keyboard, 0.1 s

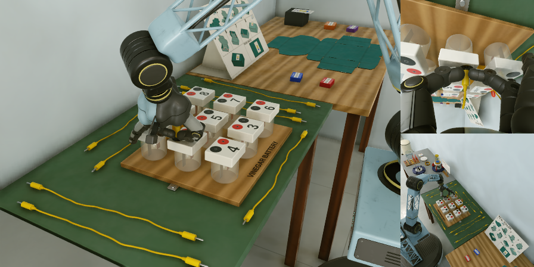R -59 489 844, 15 87 48, -95 -1 32, 5, tips 0 -17 158, 30 106 171, 0 12 160, -30 95 176. Base. Camera 598, 0 50 87, 100 0 0

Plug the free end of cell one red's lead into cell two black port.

> r2 k1 x5 thumb 0 -7 6 index 0 2 -1 middle 0 11 9
